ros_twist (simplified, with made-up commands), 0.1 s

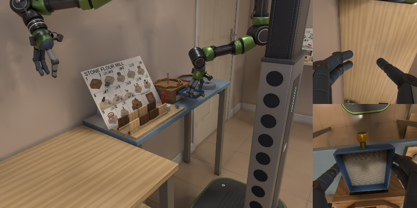R 335 -60 888, 19 2 -98, 0 100 2, 94, tips 0 -55 145, 12 57 146, -12 57 146. L 529 683 1154, 0 0 -100, -100 0 0, 46, tips 0 32 146, 12 -31 146, -12 -31 146. Base. Camera -346 1155 1387, 58 -72 -38, -79 -61 -3

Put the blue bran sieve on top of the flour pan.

right_twist: {linear: {x: 0.044, y: 0.001, z: 0.011}, angular: {x: -0.09, y: 0.02, z: -0.01}}
right_gripper: {position: 0.079}
right_thumb: {thumb_x: 0.000, thumb_y: 0.000, thumb_z: 0.000}
right_index: {index_x: 0.000, index_y: 0.000, index_z: 0.000}
right_middle: {middle_x: 0.000, middle_y: 0.000, middle_z: 0.000}
left_twist: {linear: {x: 0.000, y: 0.000, z: 0.000}, angular: {x: 0.00, y: 0.00, z: 0.00}}
left_gripper: {position: 0.046}
left_thumb: {thumb_x: 0.000, thumb_y: 0.000, thumb_z: 0.000}
left_index: {index_x: 0.000, index_y: 0.000, index_z: 0.000}
left_middle: {middle_x: 0.000, middle_y: 0.000, middle_z: 0.000}
cmd_vel: {linear: {x: 0.000, y: 0.000}, angular: {z: 0.00}}
